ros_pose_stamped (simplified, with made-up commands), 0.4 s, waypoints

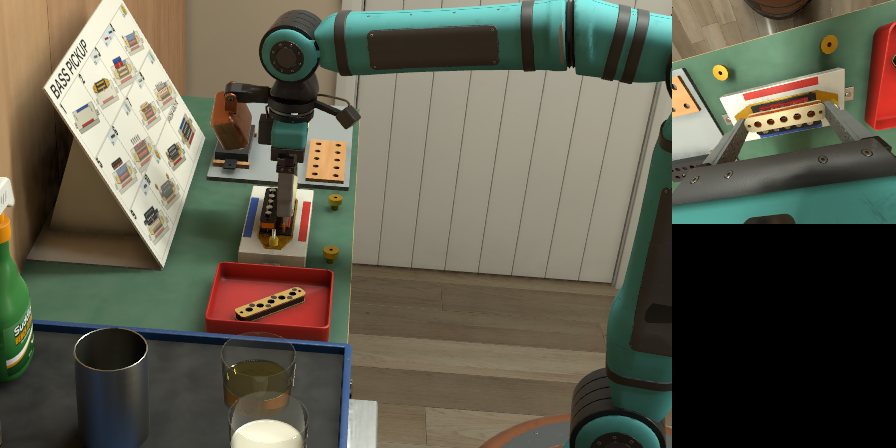R 595 -72 71, 0 0 -100, -5 100 0, 104. Camera 448 1371 858, 4 -86 -50, -99 -9 7
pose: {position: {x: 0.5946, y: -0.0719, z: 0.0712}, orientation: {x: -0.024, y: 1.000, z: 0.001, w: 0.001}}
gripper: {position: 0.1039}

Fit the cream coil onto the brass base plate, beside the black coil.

pose: {position: {x: 0.5951, y: -0.0725, z: 0.0648}, orientation: {x: -0.023, y: 1.000, z: 0.001, w: -0.002}}
gripper: {position: 0.0910}
